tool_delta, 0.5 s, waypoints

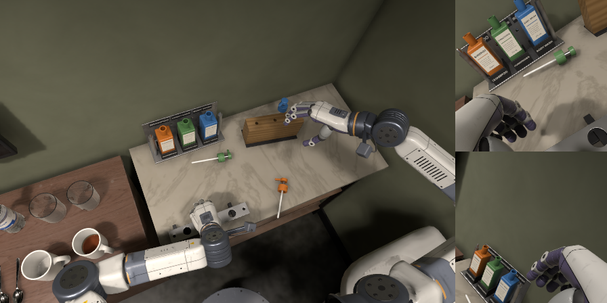R 244 709 410, -47 88 1, -69 -37 62, 62, tips 15 8 124, 21 85 125, 4 86 125, -13 86 122, -28 88 109. L 26 980 239, 9 99 10, 38 6 -92, 57, tips 15 -11 124, 21 -83 125, 4 -82 125, -12 -83 122, -27 -86 109. Camera 1055, 7 90 44, 100 -8 0

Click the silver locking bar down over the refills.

R500500500500500500499t500500500i500500500m500500500r500500500l500500500 L498501515499500500499t500501500i500500500m500500500r500500500l500500500
